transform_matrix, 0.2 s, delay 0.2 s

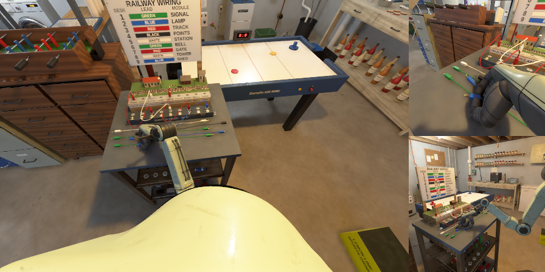R 452 415 -2, -29 40 -87, 81 59 0, 2, tips 23 40 128, 24 68 131, 8 53 90, -13 49 79. Base. Camera 101 14 668, 57 12 -81, 20 -98 0
matrix: -0.514 0.806 -0.293 0.452 0.699 0.591 0.402 0.415 0.497 0.001 -0.868 -0.002; gripper: 0.002; thumb: 0.023 0.040 0.128; index: 0.024 0.068 0.131; middle: 0.008 0.053 0.090; ring: -0.013 0.049 0.079
base: 0.000 0.000 0.000

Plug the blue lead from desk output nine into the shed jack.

matrix: -0.513 0.806 -0.296 0.452 0.700 0.592 0.400 0.415 0.497 -0.002 -0.868 -0.004; gripper: 0.000; thumb: 0.025 0.058 0.119; index: 0.029 0.050 0.120; middle: 0.008 0.052 0.086; ring: -0.013 0.049 0.075
